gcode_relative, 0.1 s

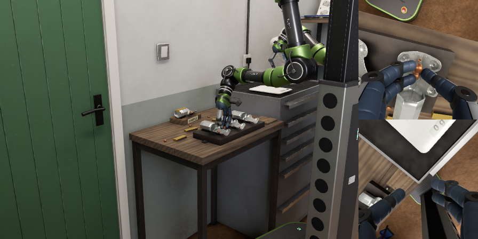R 409 -196 285, 0 0 -100, -52 -85 0, 39, tips 0 -29 145, 12 28 146, -12 28 146. L 281 326 77, 0 0 -100, -34 94 0, 6, tips 0 13 145, 12 -11 146, -12 -10 146. Base. Camera -891 1354 558, 80 -53 -28, -56 -83 -2

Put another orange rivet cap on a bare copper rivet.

T1 G91 G1 X0.0 Y0.0 Z0.0 A0.0 B0.0 C0.0 S39.1
T2 G91 G1 X-0.4 Y0.1 Z-1.8 A0.3 B0.0 C-0.2 S4.1
